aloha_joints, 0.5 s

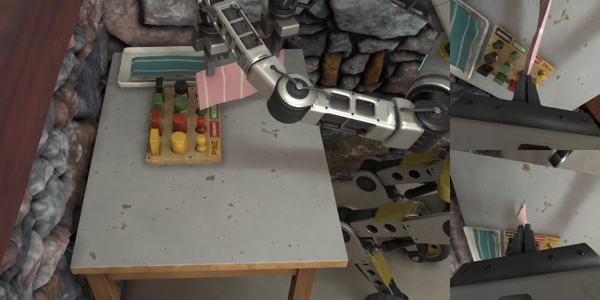R joints 113 -15 -87 47 -74 100 10, 460 120 208, 7 1 -100, -81 59 -5, 2. L joints 105 32 -79 56 88 -109 -101, 568 264 207, 7 1 -100, -81 59 -6, 2. Torso joints 231. Base. Camera 13 1103 1004, 35 -58 -74, -86 -52 0
[1.831, 0.551, -1.387, 0.983, 1.540, -1.894, -1.757, 0.02, 1.977, -0.259, -1.524, 0.825, -1.297, 1.751, 0.177, 0.02, 0.231, 0.000, 0.000, 0.000]

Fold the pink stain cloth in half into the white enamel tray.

[1.825, 0.538, -1.378, 0.968, 1.529, -1.856, -1.777, 0.04, 1.984, -0.261, -1.541, 0.818, -1.317, 1.746, 0.180, 0.00, 0.231, 0.000, 0.000, 0.000]
